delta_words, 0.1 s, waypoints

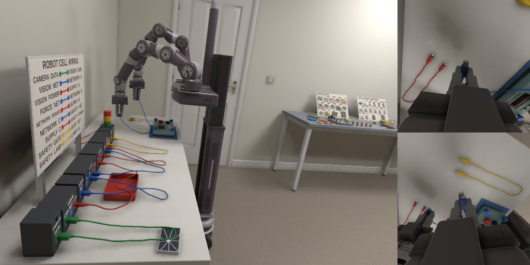R -404 343 1770, -1 100 -1, 74 1 68, 15. L -472 431 1605, 0 100 0, 92 0 40, 15. Base. Camera 1322, 3 29 96, 99 -12 0

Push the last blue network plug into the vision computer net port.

R left 10 up 40 away 30 tipaway 1 ccw 9 close 14 L right 20 up 30 near 40 ccw 6 tipright 1 close 15 B500500500
